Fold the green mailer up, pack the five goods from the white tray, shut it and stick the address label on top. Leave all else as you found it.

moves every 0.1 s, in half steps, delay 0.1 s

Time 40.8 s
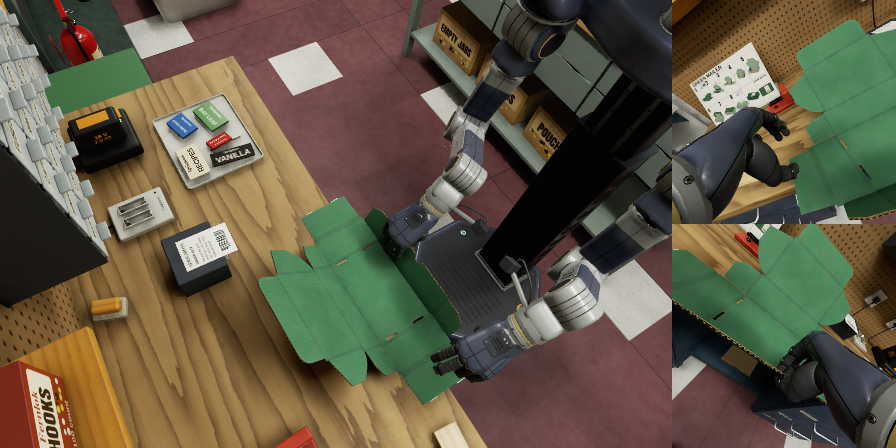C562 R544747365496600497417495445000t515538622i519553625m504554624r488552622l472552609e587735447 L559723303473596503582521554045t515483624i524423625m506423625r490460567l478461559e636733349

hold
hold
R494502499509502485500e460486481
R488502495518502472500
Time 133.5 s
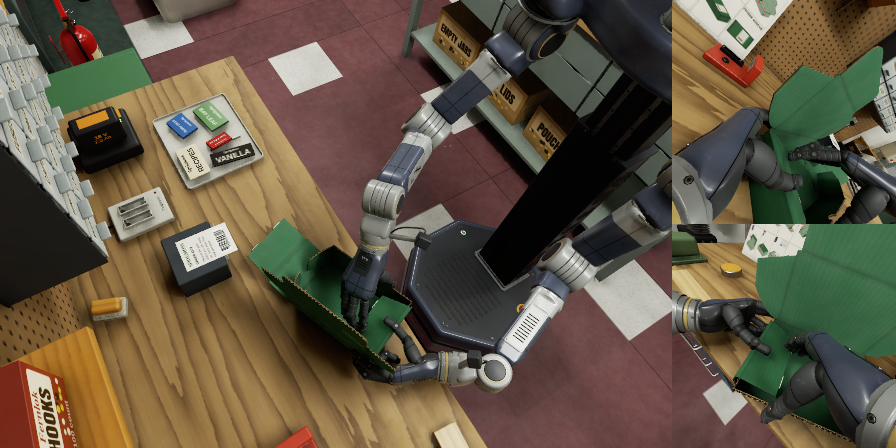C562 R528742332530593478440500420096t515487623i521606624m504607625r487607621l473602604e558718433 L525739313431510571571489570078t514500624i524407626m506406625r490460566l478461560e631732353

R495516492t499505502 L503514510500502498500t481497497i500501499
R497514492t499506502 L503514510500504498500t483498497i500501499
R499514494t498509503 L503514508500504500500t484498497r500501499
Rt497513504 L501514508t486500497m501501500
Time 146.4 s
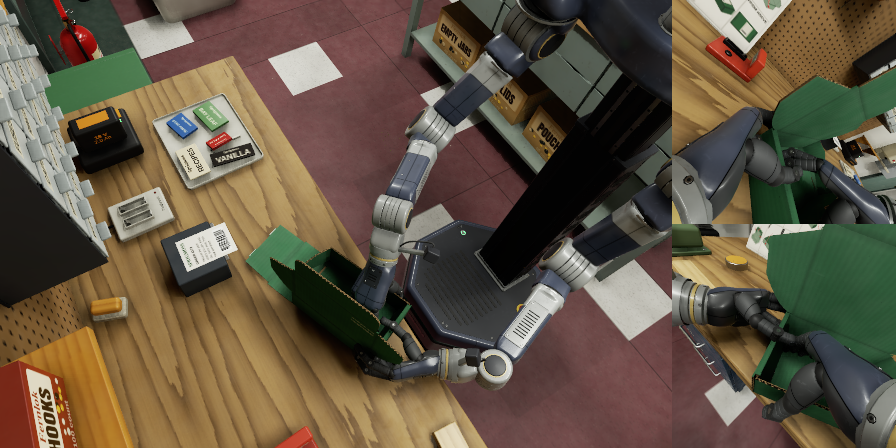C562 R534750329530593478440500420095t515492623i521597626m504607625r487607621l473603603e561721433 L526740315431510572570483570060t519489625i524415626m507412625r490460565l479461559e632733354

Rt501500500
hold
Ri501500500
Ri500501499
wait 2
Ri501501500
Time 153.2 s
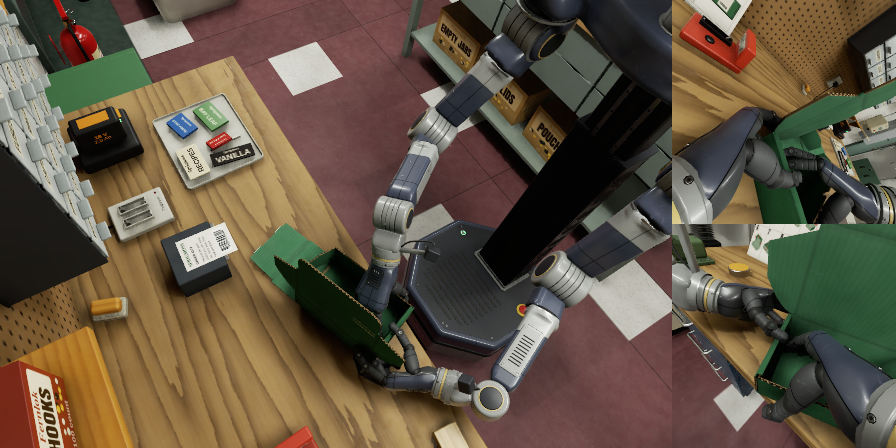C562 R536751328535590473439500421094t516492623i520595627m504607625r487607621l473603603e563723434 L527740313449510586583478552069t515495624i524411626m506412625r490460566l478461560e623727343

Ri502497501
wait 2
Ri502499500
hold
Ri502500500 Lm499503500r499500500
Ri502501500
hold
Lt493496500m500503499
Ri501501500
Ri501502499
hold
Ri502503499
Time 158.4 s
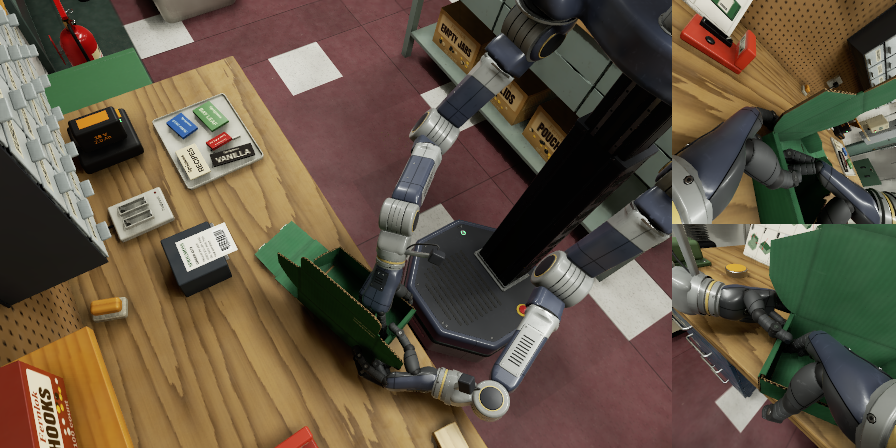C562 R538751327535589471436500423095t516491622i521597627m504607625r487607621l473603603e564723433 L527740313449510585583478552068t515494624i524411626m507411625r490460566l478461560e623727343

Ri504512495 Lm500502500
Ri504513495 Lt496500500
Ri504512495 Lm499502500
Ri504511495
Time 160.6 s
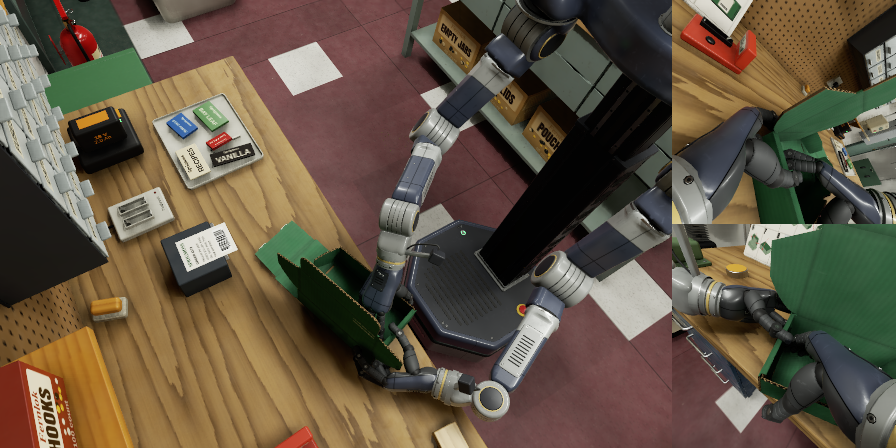C562 R538751327535589471436500423096t516491622i522609623m504607625r487607621l473603603e564723433 L527740313449510585583478552069t515495625i524411626m506411625r489460566l478461560e623727343

hold
Ri502498501 Lr501500500
Ri502496502
hold
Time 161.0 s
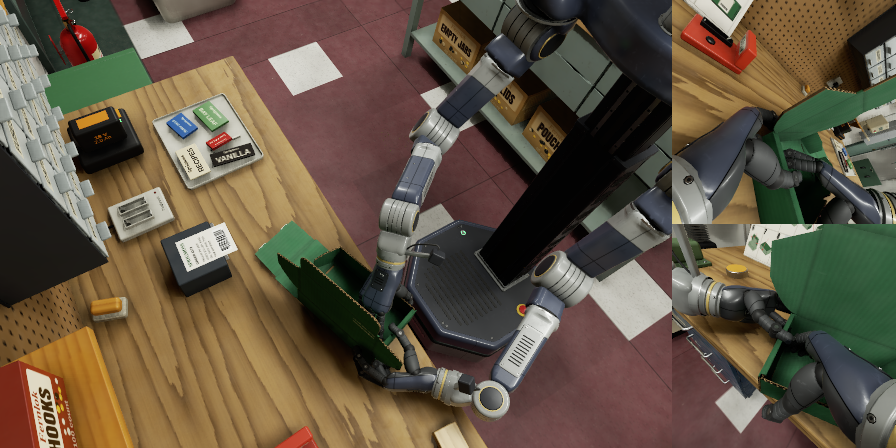C562 R538751326535589471436500423096t516491622i521608623m504607625r487607621l473603603e564723433 L527740313449510585583478552068t515494624i524411626m506411625r490460566l478461560e624727343

Ri502496501
Ri502495501
hold
Ri502493502 Lt496500500
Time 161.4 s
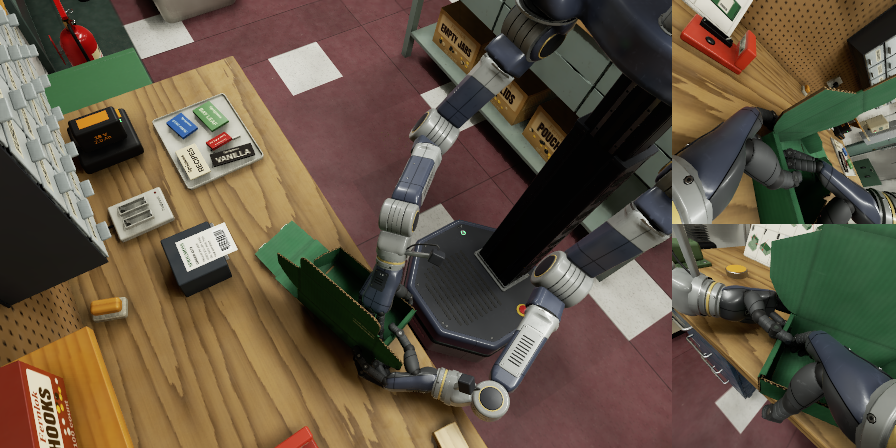C562 R538751326535589471436500423096t516491622i521607623m504607625r487607621l473603603e564723433 L527740313449510585583478552068t515495624i524411626m506412625r490460566l478461560e623727343

Ri502493502
Ri502491503
Ri502491503
Ri502490503 Lr499500500
Ri502490502
Ri502491502
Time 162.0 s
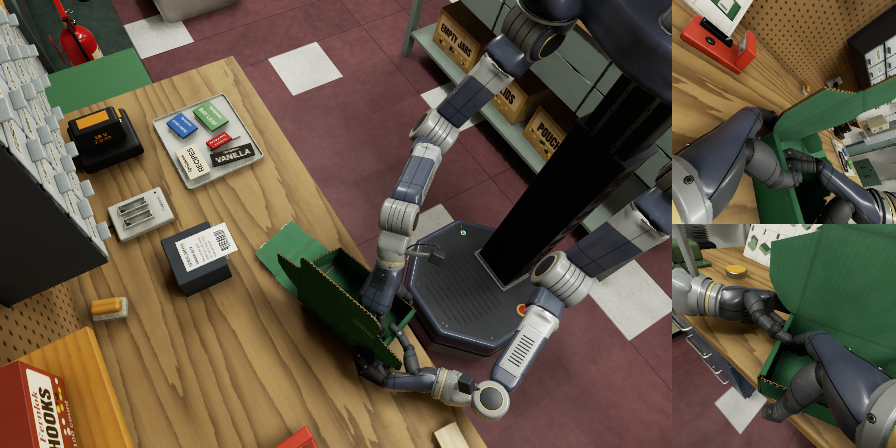C562 R538751326534589471436500423096t516491622i521601626m504607625r487607621l473603603e564723433 L527740313449510585583478552069t515495624i524411626m506412625r490460566l478461560e623727343

Ri502492502 Lt496499500
Ri502492502
Ri502494501
Ri502496501 Lr500500501
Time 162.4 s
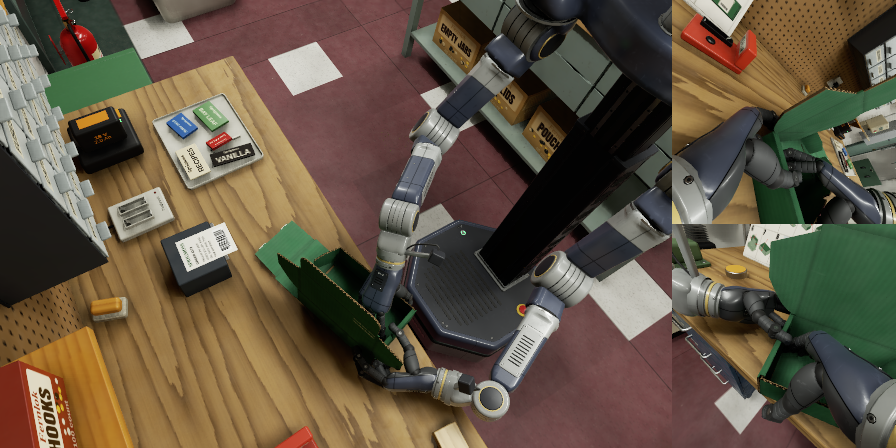C562 R538751326534589471436500423095t516491622i521596627m504607625r487607621l473603603e564723433 L527740313449510585583478552069t515495624i524411626m506412625r490460566l478461560e624727343

Ri502498500
Ri502497501
Ri502499500 Lr500499500
hold
Ri503500500
Ri503501500
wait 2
Ri503500500
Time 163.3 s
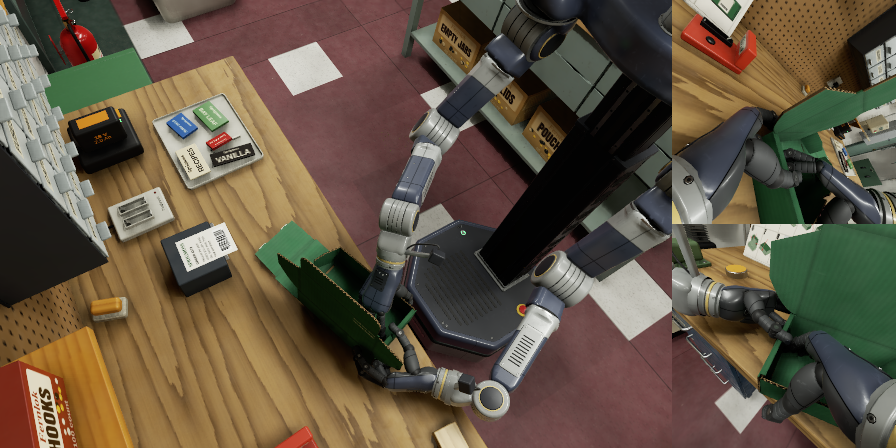C562 R538751327534589471436500423095t516491622i520596627m504607625r487607621l473603603e564723433 L527740313449510585583478552068t515495624i524411626m506412625r490460566l478461560e624727343

Ri503501500
Lr501500501
hold
Ri503502499
Ri503503499 Lt496499500m499502499
hold
Ri503501500 Lr499499500
Lm500503500
Ri503500501
hold
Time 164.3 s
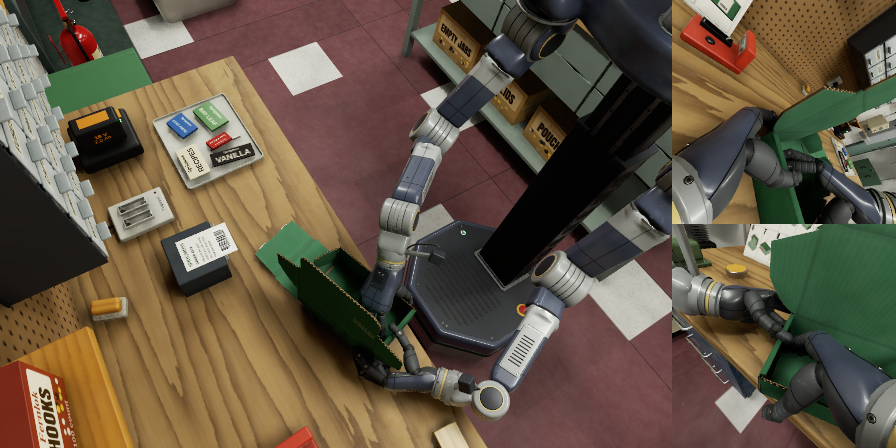C562 R538751327535589471436500423095t516491622i520597626m504607625r487607621l473603603e564723433 L527740313449510585583478552068t515494625i524411626m506411625r490459566l478461560e624727343

Ri503501500
Ri504504498
Ri504506498 Lt496500499
Ri504508497 Lr499500500
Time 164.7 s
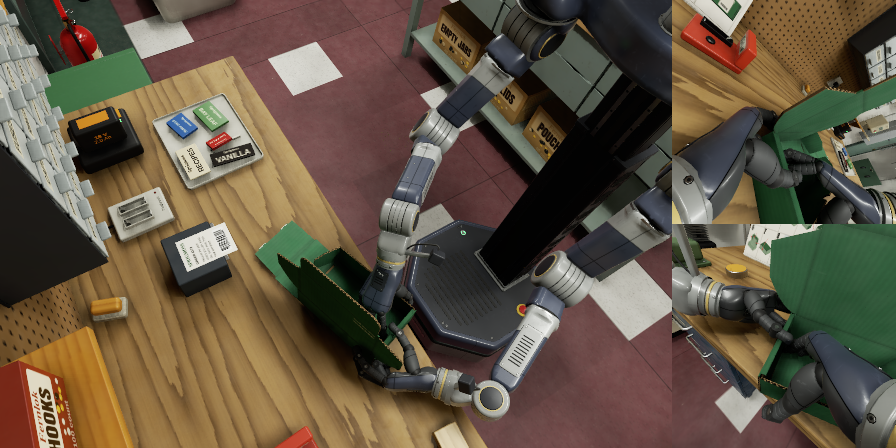C562 R538751327535589471436500423095t516491622i521596627m504607625r487607621l473603603e564723433 L527740313449510585583478552068t515494624i524411626m506411625r490459566l478461560e624727343

Ri504510497
Ri504511496 Lm500503501
Ri504512496 Lt495500500
Ri504512496 Lr500501500
Ri504511495
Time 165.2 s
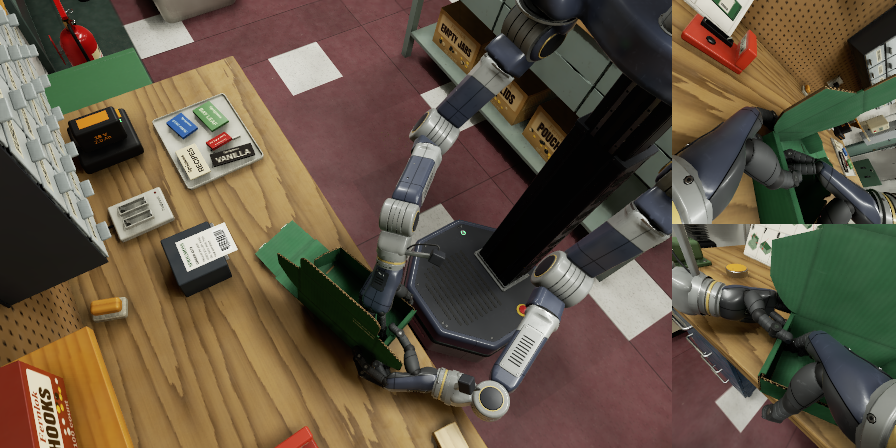C562 R538751327535589471436500423096t516491622i521602625m504607625r487607621l473603603e564723433 L527740313449510585582478552069t515495624i524411626m507411626r489460566l478461560e624727343

Ri504509496
Lr501500500
hold
hold
Lm499503499
hold
Ri503505498
hold
hold
Ri503504498 Lr499499500
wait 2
Ri503504499 Lm500504500
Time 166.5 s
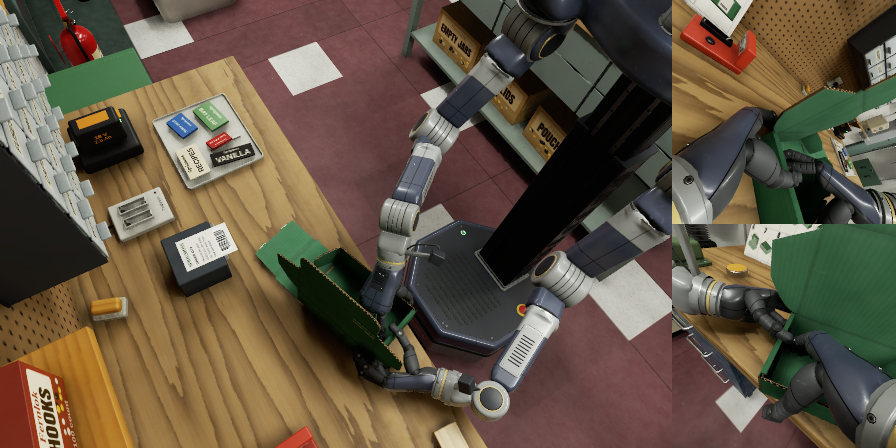C562 R538751327535589471436500423096t516491622i521607624m504607625r487607621l473603603e564723433 L527740313449510585583478552069t515495624i524411626m506411625r490460566l478461560e623727343

hold
Ri503503499
hold
Ri503501500 Lt496500500
Lm500504500
hold
Ri503500500
hold
Lr500500501
Ri503499500
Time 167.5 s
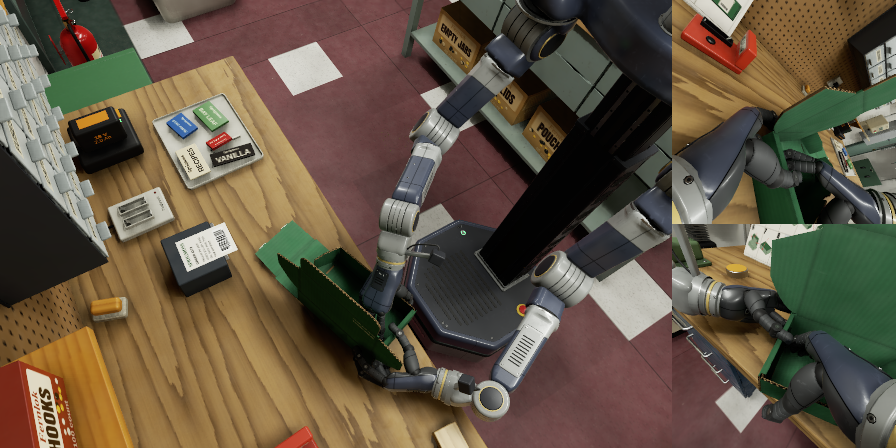C562 R538751327535589471436500423096t516491622i521608623m504607625r487607621l473603603e564723433 L527740313449510585583478552069t515495625i524411626m506411625r490460566l478461560e624727343

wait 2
Ri502497501
Ri502496502 Lr501500500
Ri502495502 Lt497499499
Ri502494502
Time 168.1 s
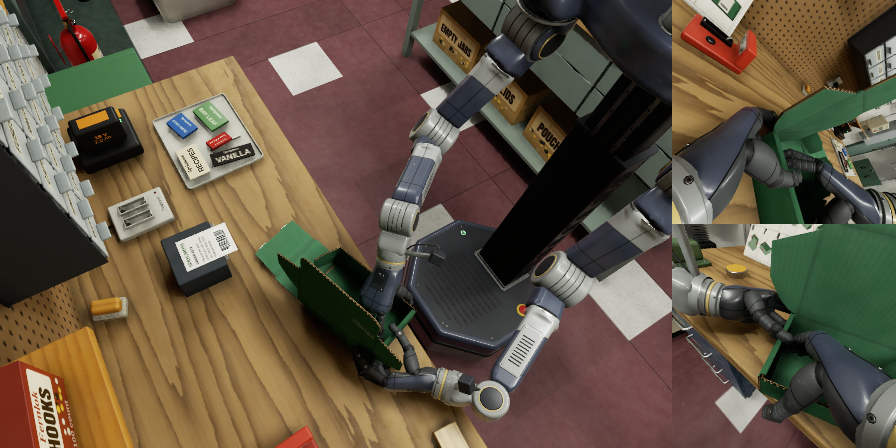C562 R538751326535589471436500423096t516491622i521607623m504607625r487607621l473603603e564723433 L527740313449510585583478552069t515495625i524411626m506411625r490460566l478461560e623727343

hold
Ri502494502 Lt497500500
Ri502493502 L500498504503504494500r499500500
Ri502493502 L500496502505508486500
Ri502493502 L498494498503516486500m499504500
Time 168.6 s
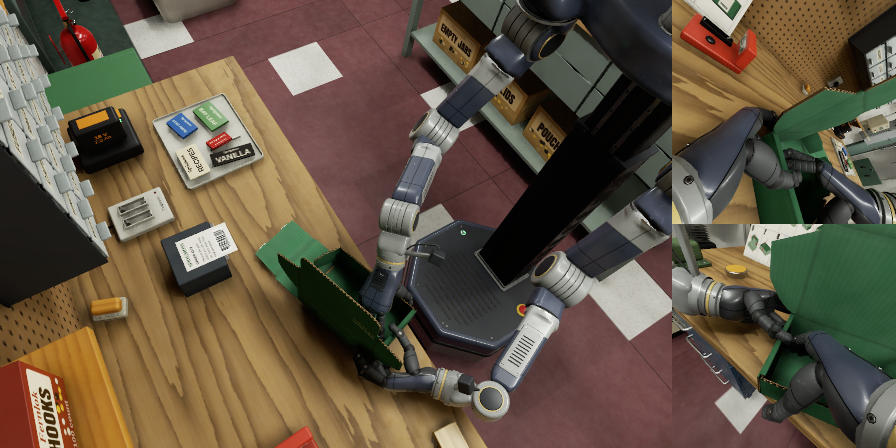C562 R538751326535589471436500423096t516491622i521604625m504607625r487607621l473603603e564723433 L527740313450510586583476551069t515495624i524411626m507412625r491460566l478461560e623727343

Ri502493502 L498494496499522490500
Ri502492502 L500498500494518501500t502500500
L504502504489508511500
L505504506489500513500m500502501
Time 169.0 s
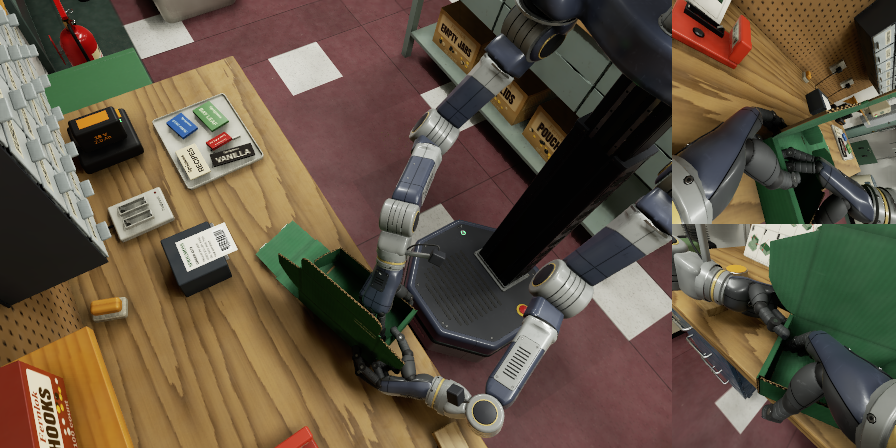C562 R538751326534589471436500423096t516491622i521599626m504607625r487607621l473603603e564723433 L527740312461514591587471541068t513495624i524411626m506413625r490460566l478461560e619722336

Ri501496501 L505508506493498513500m500501501r500499500
R502500500 L505510506493498513500t499500500
R502502500 L503512506493498511500m500500499
Ri501498500 Lt494500501
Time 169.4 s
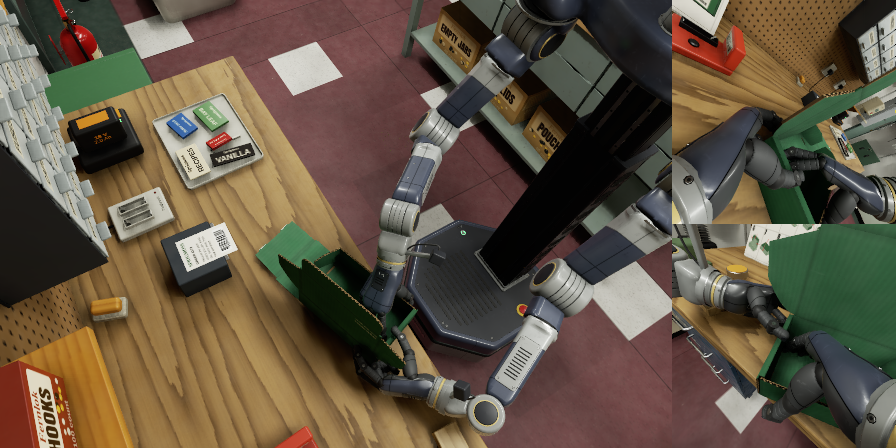C562 R538751326535589471436500423095t516491622i521597627m504607625r487607621l473603603e564723433 L527741312460516590588481543068t519495624i524411626m506413626r490460566l478461560e620723337

Ri501499500
R500500502500500500500 L500500502t490500500m500499500
Ri501498501 Lt488499499
Lt488499499
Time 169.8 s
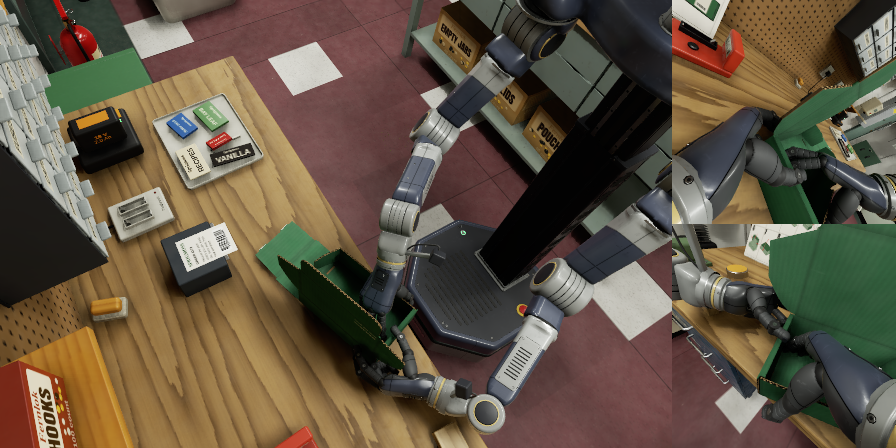C562 R538751326534589471436500423095t516491622i521596626m504607625r487607621l473603603e564724433 L527741312459516590589485543068t521495625i524411626m506413625r490459566l478461560e620723337

Ri500499500 Lt488499499
Ri500502499 L502504502t488499499
Ri500504499 Lt488499499
Ri500505499 L502508502t488499499
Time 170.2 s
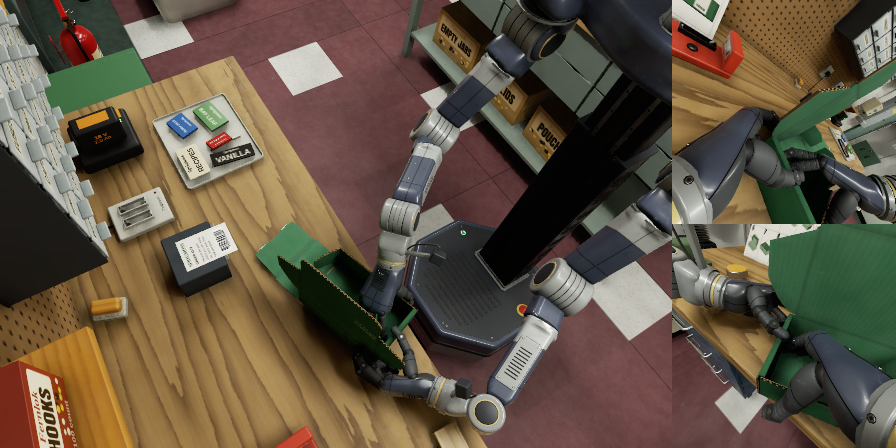C562 R538751326534589471436500423094t516491622i521596627m504607625r487607621l473603603e564724433 L527740312459516590589485543069t518495625i524411626m506412625r490459566l478461560e620723337

R502500498500498500500t499501500i500507498 L504518504497498506500t487498499
R504502498500496498500i500506498 L507528505493498513500
Ri500506498 L505532508491498513500t484498498
R502502498i501504499 L505530508491498511500
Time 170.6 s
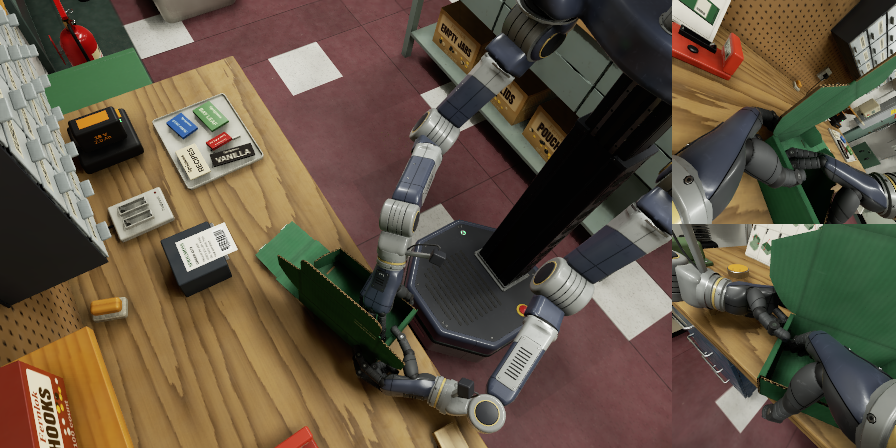C562 R539751326535589472437500422096t515492622i520602625m504607625r487607621l473603603e564723433 L528741312457516589589490544068t523494625i524411626m506412625r490459566l478461560e620723338

L505530508491498513500t479500499
Ri501503499 L503532510491498513500t476500499
Ri502503499 L503530510t473501499
Lt464500497
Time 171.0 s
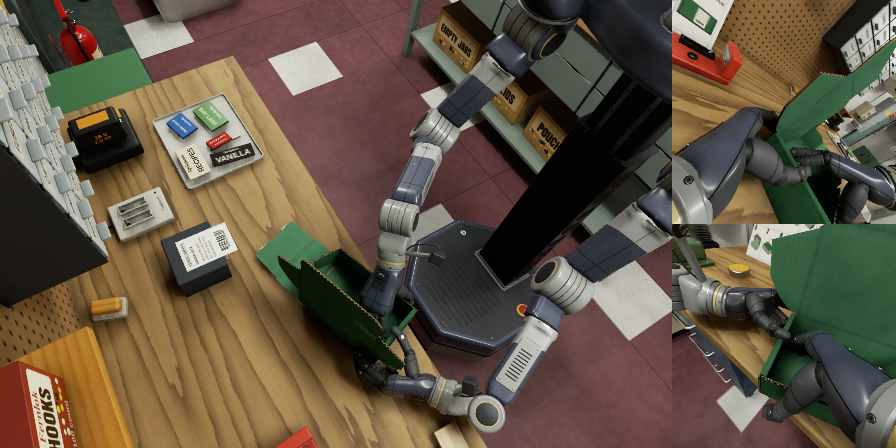C562 R539751326536589472437500422096t515492622i520605624m504607625r487607621l473603603e564723433 L528743312455515588589499546067t531494624i524411626m506412625r490459566l478461560e620724338

Ri502503499 L503526510494500503500t462500497
Lt461500497
Ri502501499
Rt501500500i502499500 Lt466501497
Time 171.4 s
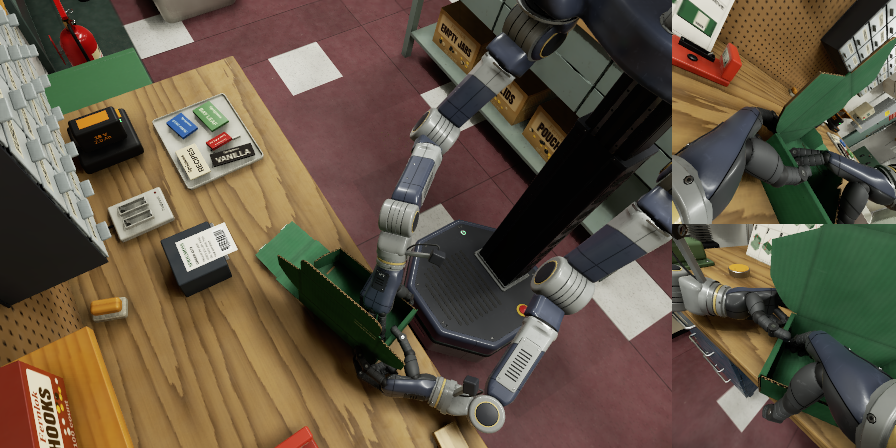C562 R539751326536589472437500422096t515492622i520606624m504607625r487607621l473603603e564723433 L528742311455515588589499546067t531494624i524411626m506412625r490459566l478461560e620724338

Ri502497501 Lt465501497
Ri502496501 Lt465502497
Ri502494502 Lt461501496
Ri502493502 L505530512t465502497
Ri502492503 L505530512494500503500
